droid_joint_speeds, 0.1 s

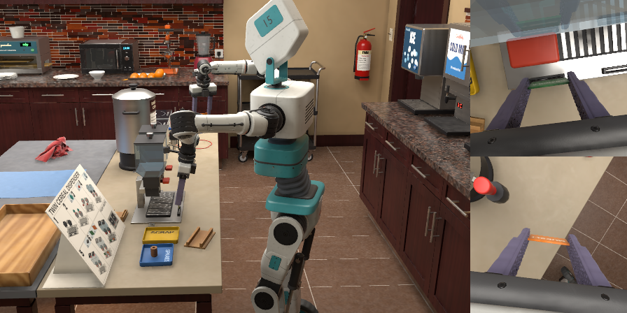R joints 114 51 -109 85 -87 89 -101, 546 -366 1065, 14 -15 -98, -74 -67 0, 63. L joints 101 46 -124 122 70 -65 101, 414 217 869, 19 6 -98, 35 -93 1, 63. Torso joints 399. Base. Camera -427 1995 1713, 30 -90 -32, -95 -32 0

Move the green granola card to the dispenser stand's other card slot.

[0.00, 0.00, 0.00, 0.00, 0.00, 0.00, 0.01, 0.56, 0.00, 0.03, -0.02, 0.03, -0.03, 0.01, 0.00, 0.55, -0.001, 0.000, 0.000, 0.00]
